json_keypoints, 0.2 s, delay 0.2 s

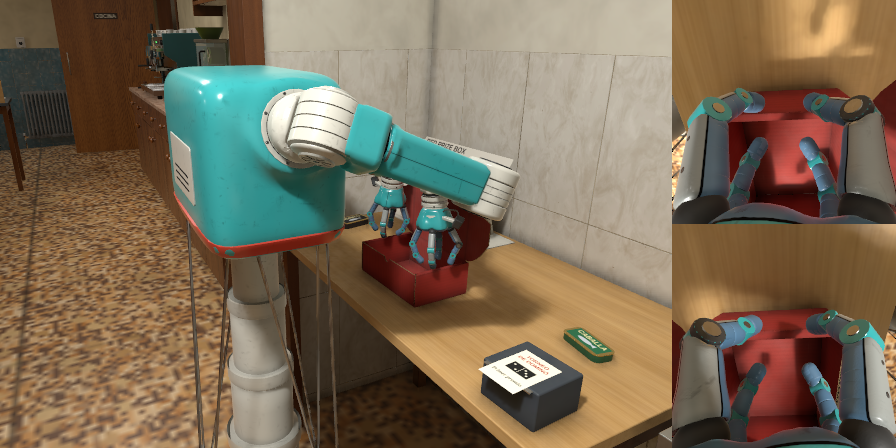R 419 -62 108, 0 -12 -99, -70 71 -9, 54, tips 0 -34 123, 34 0 123, 0 34 123, -34 0 123. L 425 167 108, -1 12 -99, 72 69 8, 49, tips 0 32 123, 31 0 123, 0 -31 123, -31 0 123. Base. Camera -288 -997 607, 41 85 -34, 90 -43 -1
{"right": {"points": [419.2, -48.1, 227.0, 445.2, -88.6, 111.0, 393.6, -35.8, 104.6], "thumb": [0.0, -33.7, 123.0], "index": [33.9, 0.0, 123.2], "middle": [0.0, 33.8, 123.0], "ring": [-33.8, 0.0, 123.0]}, "left": {"points": [425.8, 152.3, 226.6, 449.9, 191.0, 110.3, 400.0, 142.9, 104.7], "thumb": [0.0, 31.5, 123.3], "index": [31.0, 0.0, 123.3], "middle": [0.0, -31.3, 123.3], "ring": [-30.7, 0.0, 123.3]}, "base": [0.0, 0.0, 0.000]}

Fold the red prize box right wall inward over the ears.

{"right": {"points": [407.7, -132.5, 245.1, 438.4, -148.3, 124.3, 386.7, -94.9, 127.1], "thumb": [0.0, -32.9, 123.4], "index": [34.1, 0.0, 122.9], "middle": [0.0, 34.3, 122.8], "ring": [-33.7, 0.0, 123.3]}, "left": {"points": [416.8, 236.8, 245.0, 446.6, 251.9, 124.0, 392.9, 200.6, 127.1], "thumb": [0.0, 33.4, 123.0], "index": [34.9, 0.0, 123.0], "middle": [0.0, -33.9, 123.0], "ring": [-34.8, 0.0, 122.9]}}
